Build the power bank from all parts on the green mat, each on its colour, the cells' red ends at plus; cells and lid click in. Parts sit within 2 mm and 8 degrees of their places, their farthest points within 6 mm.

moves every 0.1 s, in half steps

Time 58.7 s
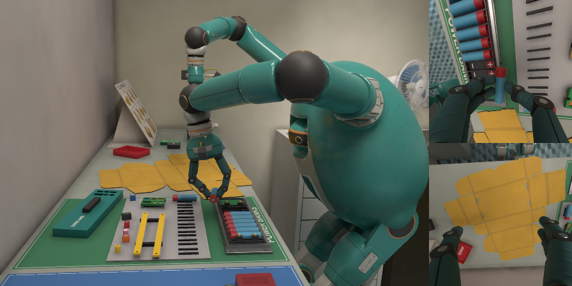C512 R480541570500600499510499400126t500425646i512574647m488574647e515471635 L497579479522597496404522517013t500515645i512485647m488485646e534506427

L531500489497594491500
L531500489496592493500
L534502489496592493500
L534502489494594494500
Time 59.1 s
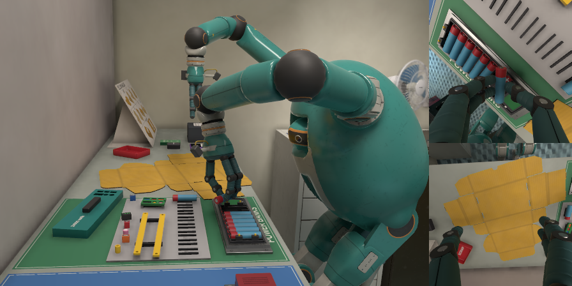C512 R480541570500600499510499400126t500425646i512574647m488574647e515470635 L504579476518596478440528575013t500515645i512485647m488485646e533505428

L536504488492592494500e507494496
L531508489493580496500e509492494
L523512492494562497500e506496497
L513510496496538499500e504502493
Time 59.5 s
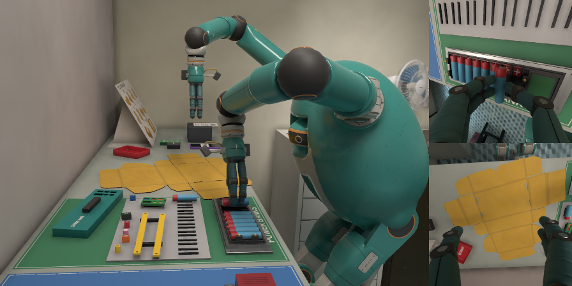C512 R480541570500600499510499400126t500425646i512574647m488574647e515470635 L510582473505594466488534593013t500515645i512485647m488485646e535505427

L506504500e503502494
L503502500500502500500
hold
hold
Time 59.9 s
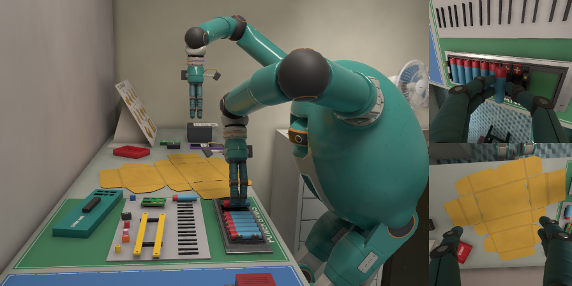C512 R480541570500600499510499400126t500425646i512574647m488574647e515470635 L510582473503594466491534594013t500515645i512485647m488485646e535505426

L497508500
L497518500
L500514500
L501504501501500501500
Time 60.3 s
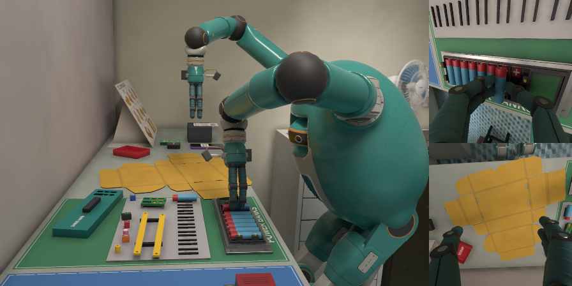C512 R480541570500600499510499400126t500425646i512574647m488574647e515470635 L510584473503594466491534594013t500515645i512485647m488485646e534506427

hold
hold
L499502499t500494498i500505498m500505499
L499504499t500498499i500502499m500502499
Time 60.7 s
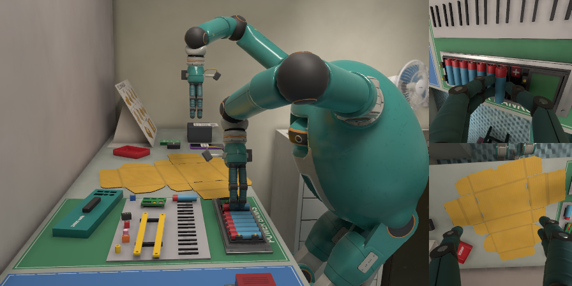C512 R480541570500600499510499400126t500425646i512574647m488574647e515470635 L510585473503594467490533594013t500515645i512485647m488485647e535506426

Lt500501500i500499500m500499500
L500500500503500500500t500502500i500498500m500498500
L500490500514500500500t500503500i500497500m500497500
L500480500528500503500
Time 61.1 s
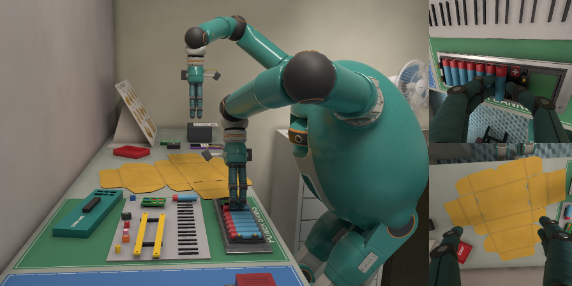C512 R480541570500600499510499400126t500425646i512574647m488574647e515470635 L510583474503597474490526596018t500518645i512483647m488483646e537506425

L501478504537500503500i500498500
L500484508540500503500t500502500
L500490511538500505500
L498494510535500505500
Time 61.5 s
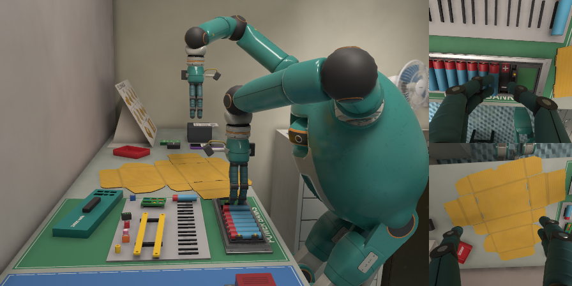C512 R480541570500600499510499400126t500425646i512574647m488574647e515470635 L510580476499600503490497599021t500520645i512481647m488482646e552504417

L499500504524500502500
L499506499511500500500
L500514497
L501520499
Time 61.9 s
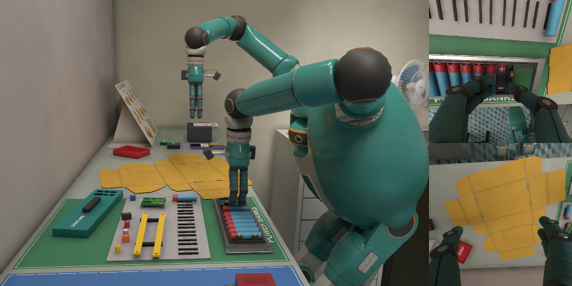C512 R480541570500600499510499400126t500425646i512574647m488574647e515470635 L509582476499599511490489599020t500520645i512483646m488483646e557504415

L501520501
L501520499500500500500i500496501m500497501
L500518497i500494502m500495502
Lm500494502
